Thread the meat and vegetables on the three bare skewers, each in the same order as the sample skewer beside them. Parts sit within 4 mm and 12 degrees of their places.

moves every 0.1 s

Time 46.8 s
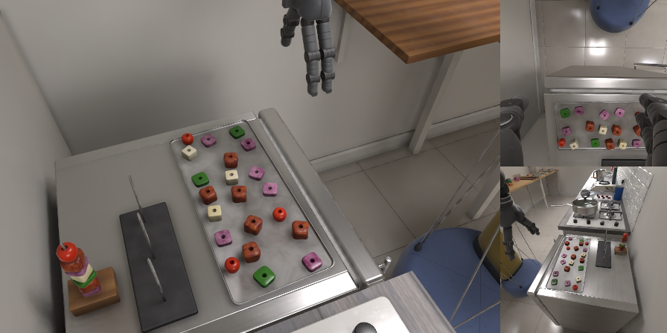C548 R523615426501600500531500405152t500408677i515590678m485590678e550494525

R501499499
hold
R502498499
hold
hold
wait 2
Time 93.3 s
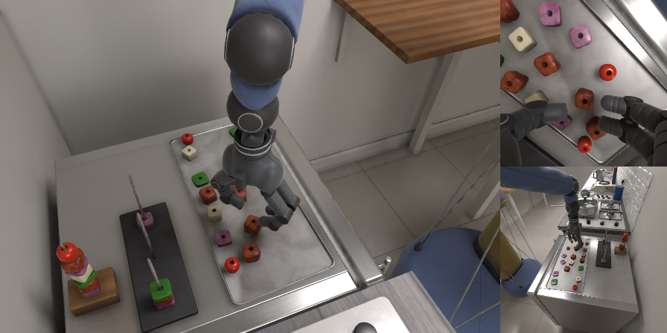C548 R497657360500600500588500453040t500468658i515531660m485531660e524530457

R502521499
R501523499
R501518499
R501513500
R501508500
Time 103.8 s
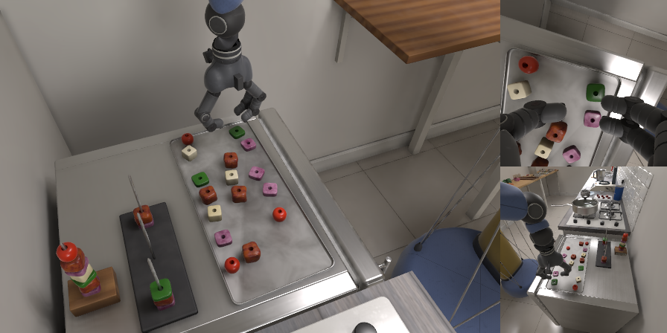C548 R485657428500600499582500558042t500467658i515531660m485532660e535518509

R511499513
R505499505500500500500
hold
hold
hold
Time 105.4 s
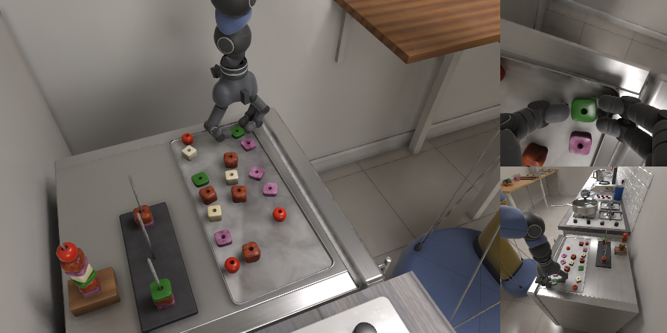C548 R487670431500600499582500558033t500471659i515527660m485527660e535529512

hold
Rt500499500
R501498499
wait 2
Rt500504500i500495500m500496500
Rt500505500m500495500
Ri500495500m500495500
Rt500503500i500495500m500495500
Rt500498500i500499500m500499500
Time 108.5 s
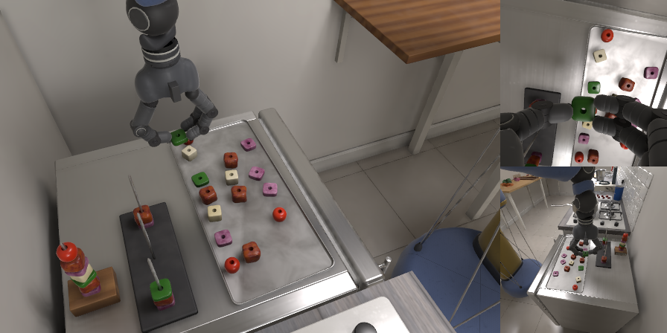C548 R458633388501600500589500545025t500475659i515522660m485523660e526514467

R476476460500505501500
R477477461500505501500
R478478461500503501500
R480480466500502501500e507500435
R485483472500502501500e509498442
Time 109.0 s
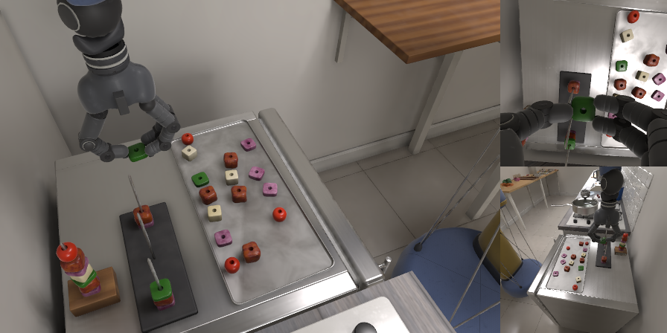C548 R445622366501600499592499539025t500475659i515522660m485523660e528513436

R490487481e508502457
R496493491
hold
hold
hold
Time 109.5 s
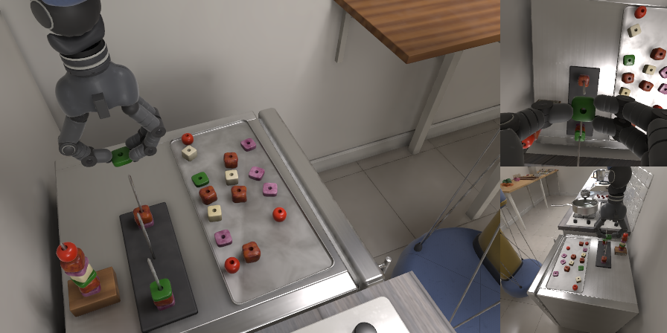C548 R441619362500600499593500538025t500475659i515522660m485523660e530512427

hold
hold
hold
R503499500
hold
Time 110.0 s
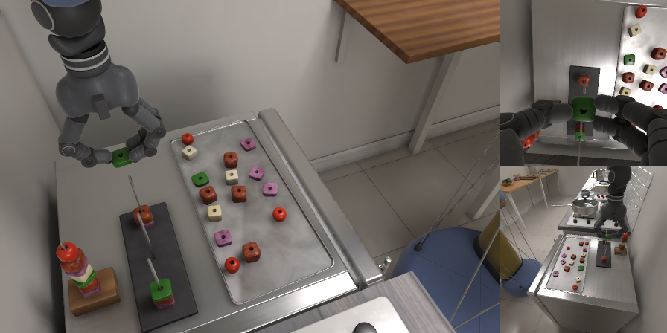C548 R442619361500600499593500538025t500475659i515522660m485523660e530512427

hold
R502498499
hold
R502505501
R502516503
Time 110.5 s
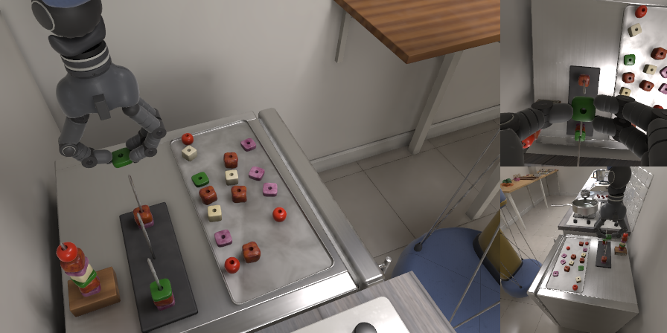C548 R442620361500600500593500538025t500475659i515522660m485523660e530512427

R502523503
R502522501
R502516500
R502511500
R502508500
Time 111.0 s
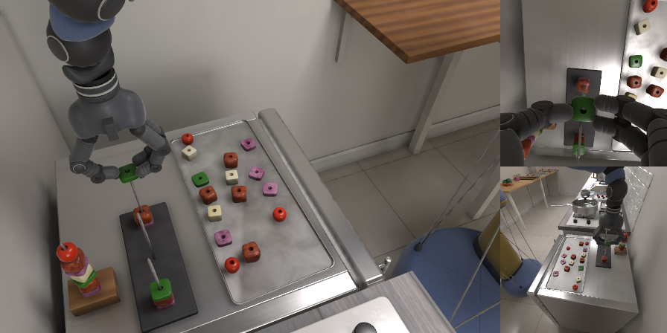C548 R441630362500600500593500538025t500475659i515522660m485523660e528518428

R502507500
R502511500
R502517499
R502525499
R502533500
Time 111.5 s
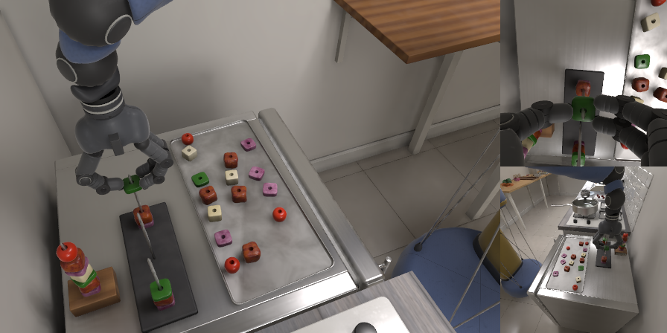C548 R441640362500600500593500538025t500475659i515522660m485523660e528524427

R502537500
R502534499
R502526500
R502517500
R502508500
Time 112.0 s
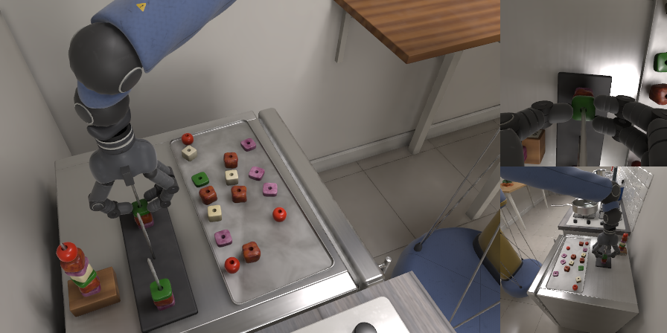C548 R441656362500600500593500538025t500475659i515522660m485522660e528536425

hold
hold
R502499500
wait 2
R502499501
hold
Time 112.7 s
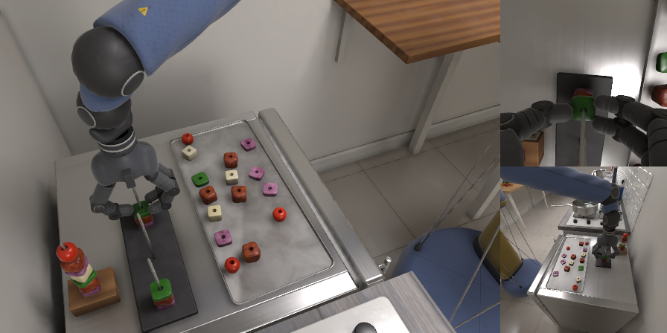C548 R442658362500600499593500538024t500475659i515522660m485522660e528536425

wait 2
Rt500502499i500498499m500499500
R502500500t500499500i500499500m500499500
R502499500t500498500i500502500m500502500
R502497501t500497500i500503500m500503500
R502489503t500496500i500505500m500505500
R503482507i500505500
R506483520m500503500
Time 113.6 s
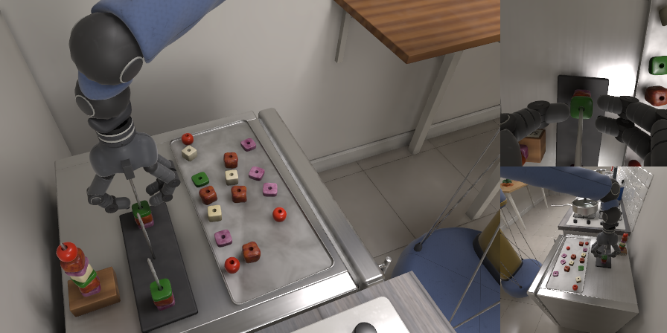C548 R442653365499600500593501538033t500471658i515527660m485527660e527533428

R510489531
R520494534e494488544
R533497530e496487547
R541499523500503499500
R547502519500505499500
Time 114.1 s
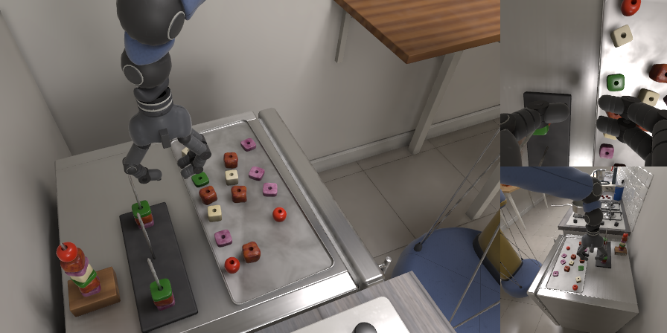C548 R457652381499600499594501535035t500470658i515528661m485528660e525524456

R547503517500505499500
R546506518500505499500
R544508517500506499500
R541508516500505499500e503504528
R532506512500503499500
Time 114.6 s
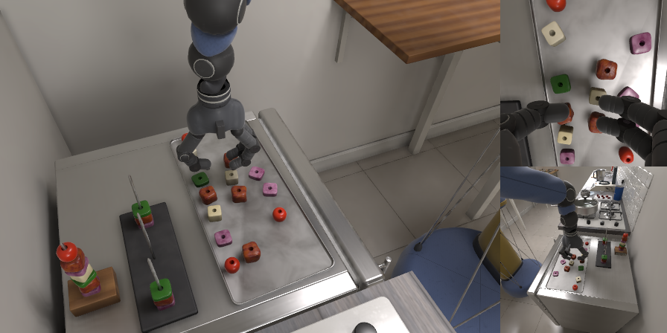C548 R481656391499600499597501526035t500470658i515528661m485528660e526524478

R522504508
R512502503
hold
hold
hold
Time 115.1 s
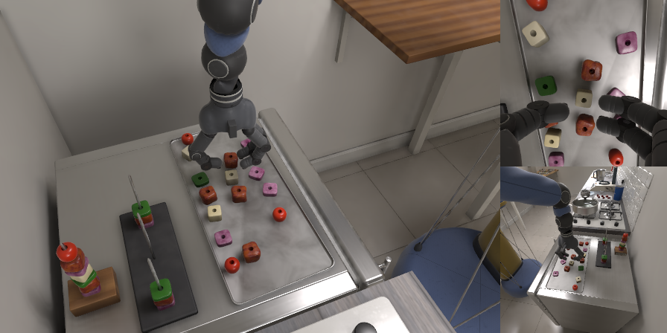C548 R485657392500600499597500525035t500470658i515528661m485528660e527525482

hold
hold
hold
R501498499
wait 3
R501510499
R501521499
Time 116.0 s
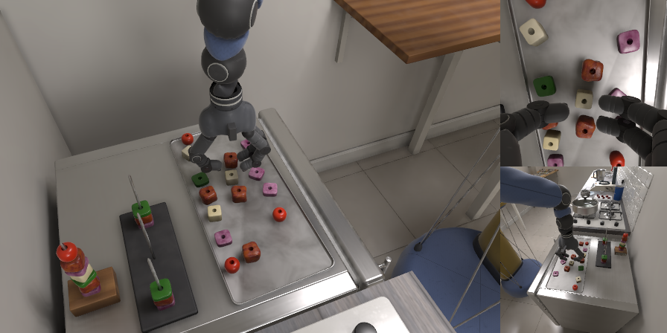C548 R485660392500600499597500525035t500470658i515528661m485528660e527526481

R501523499
R501518499
R502513499
R502508500
R502503500
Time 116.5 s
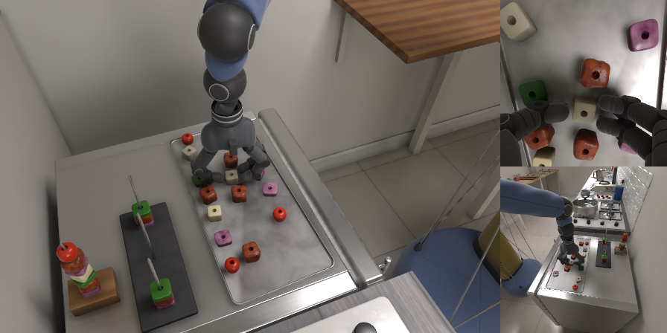C548 R485669392500600499597500525035t500470658i515528661m485528660e526532480

hold
hold
Rt500507500i500494500m500495500
hold
Rm500495500
Rt500503500i500494500m500495500
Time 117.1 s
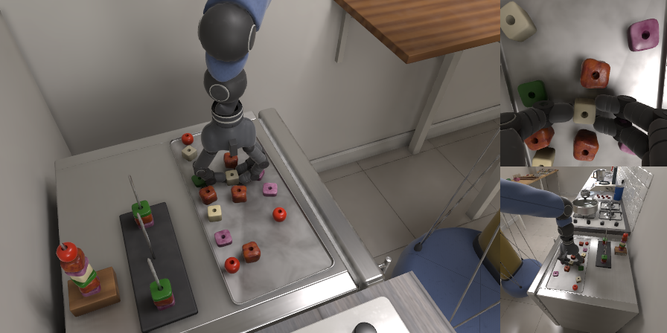C548 R485669392500600499597500525024t500476659i515523661m485523660e526532480

Rt500497500i500499500m500495500
Rt500498499i500499499m500499499
Rt500501498i500498498m500499498
Rt500503498i500497498
Ri500498499
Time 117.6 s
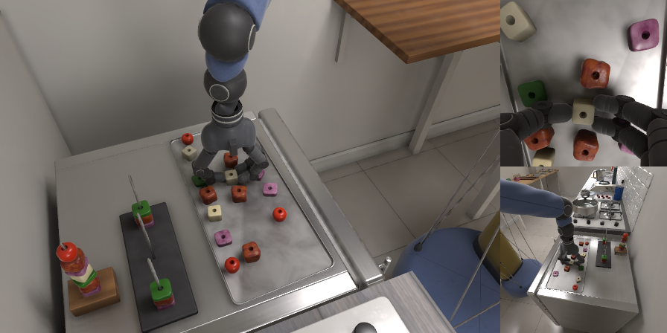C548 R485669392500600499597500525023t500475657i515521660m485521659e526532480

Rt500503499i500497499m500498500
Rt500503500
hold
Ri500497499
R500492499t500503499m500497499
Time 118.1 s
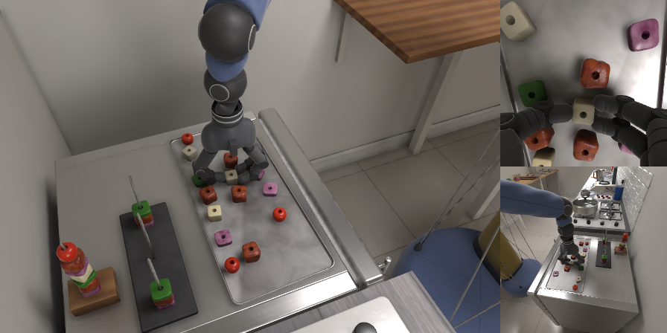C548 R485669392500600499597500525022t500476658i515521660m485521660e526532480

R500481499i500496499
R496471496e500485494
R489464490e500479489
R481460484501499500500e499481480
R476464480501498500500e498487472
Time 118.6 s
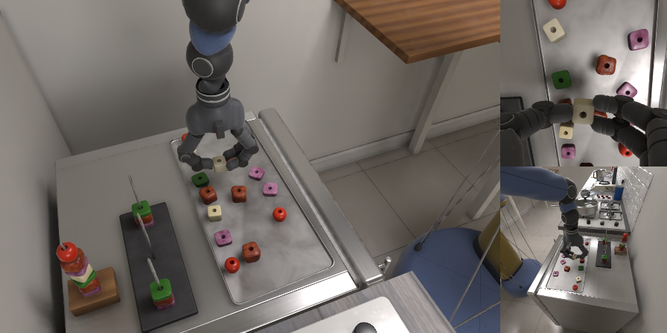C548 R478652387500600500596500526022t500476658i515520660m485521660e526523476

R471466477500498500500e498488467
R469469477500497500500e499489465
R468470476500497500500
R469470476500497501500
R469471476500497501500
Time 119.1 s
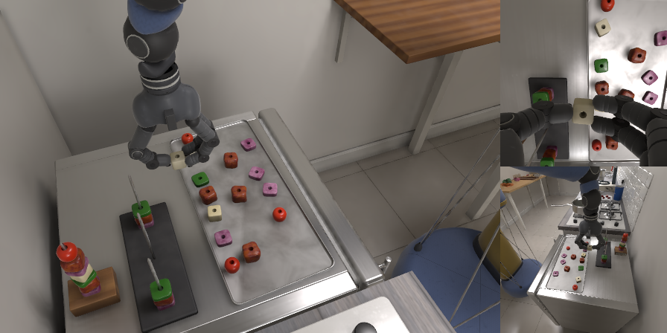C548 R459636374501600499595500532022t500476658i515520660m485521660e526516458

R469470476500497501500
R470471476501498501500
R471473477501498501500
R477478481
R483483486500499501500
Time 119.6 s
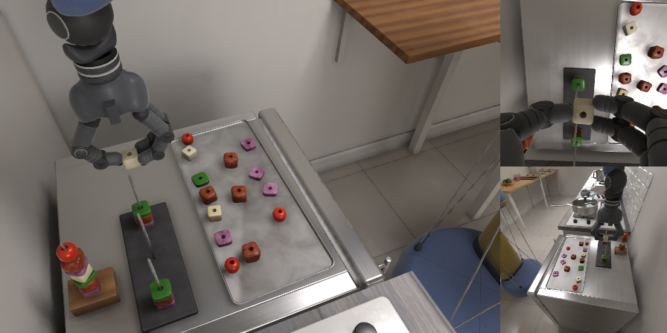C548 R443622363501600500594499535022t500476658i515520660m485521660e529514432

R491489492
R497495498
R501498500
hold
hold
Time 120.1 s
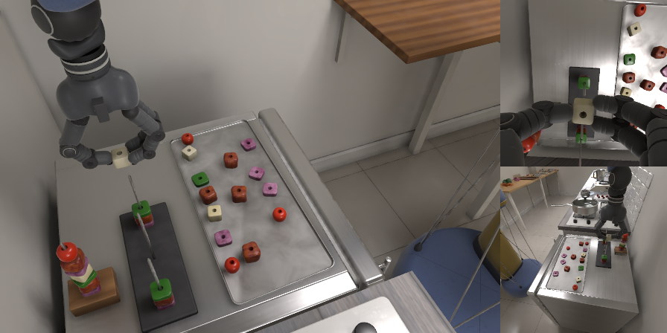C548 R441620362500600500593500536022t500476658i515520660m485521660e530514426

hold
hold
R503499500
R504499500
hold
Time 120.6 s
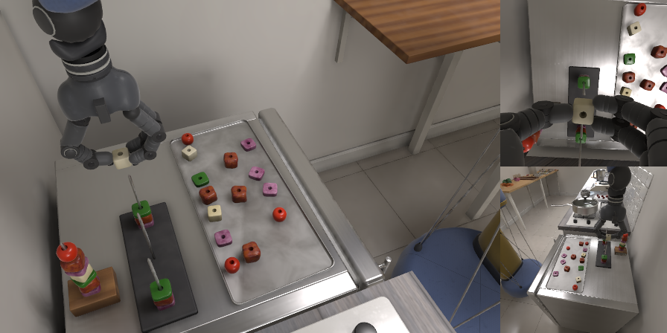C548 R442621361500600500593500536022t500476658i515520660m485521660e530514427

hold
hold
R501511502
R501521504
R502521503
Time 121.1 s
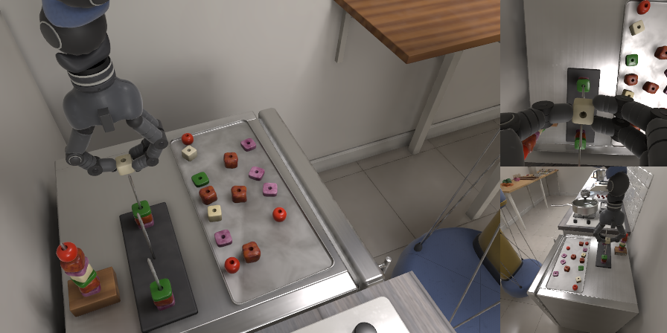C548 R441627363500600500593500536022t500476658i515520660m485521660e529517427

R502515501
R502511500
R502508499
R503509500
R502514500
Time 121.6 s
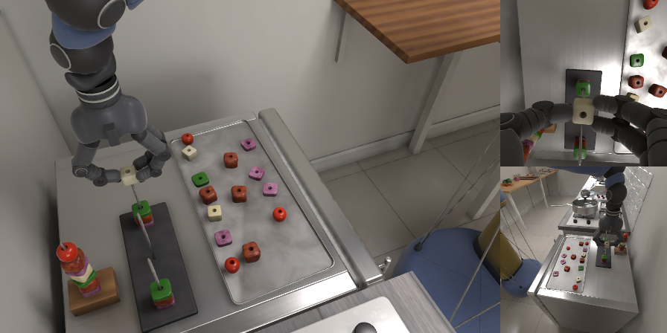C548 R441634363500600500593500536022t500476658i515520660m485521660e528521428

R502524500
R502533500
R501535500
R502533499
R503524499
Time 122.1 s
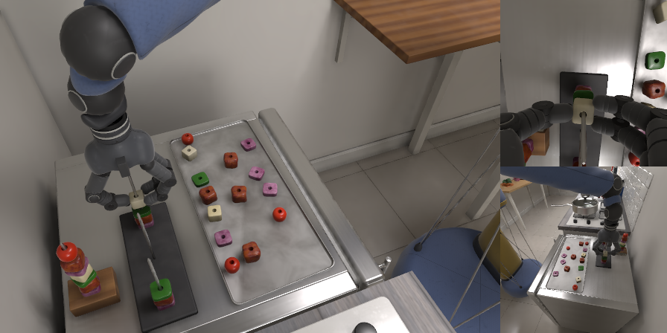C548 R442652362501600500593499536022t500476658i515520660m485521660e528533425

R502514500
R502505500
hold
hold
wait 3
R501498501
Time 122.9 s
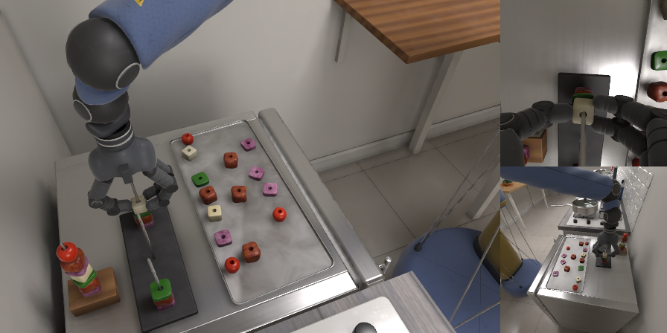C548 R441655362500600500593500536022t500476658i515520660m485521660e528535425

hold
hold
R502499500i500497499m500499500
Rt500501500i500499500
Rt500499500i500501500m500501500
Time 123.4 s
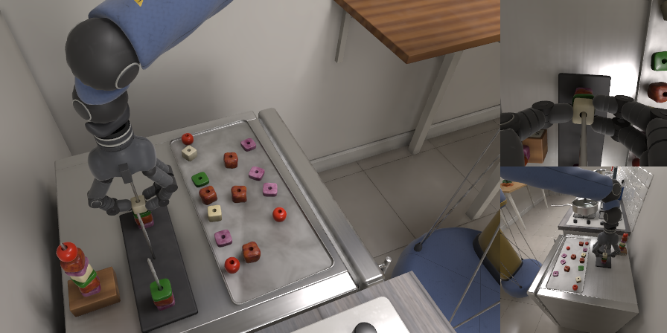C548 R441655363500600500593500536022t500476658i515521660m485521660e528535425

R502496500t500498500i500502500m500502500
R503488500t500496500i500503500m500504500
R503479498t500496500i500504500m500504500e501490494
R506478491i500504500m500504500
R512482482t500499500
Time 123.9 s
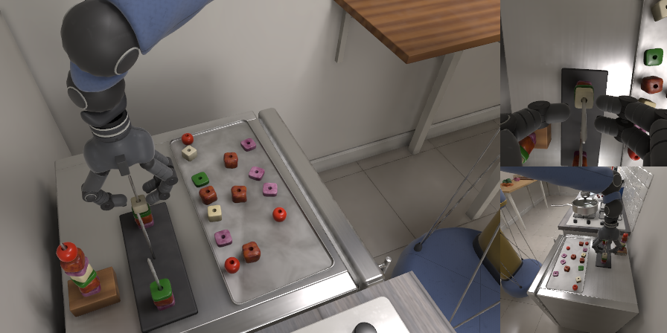C548 R443647360500600500593500536032t500471658i515525660m485526660e528530425

R519490484
R525496491
R534502498
R543507502
R547512500500501500500
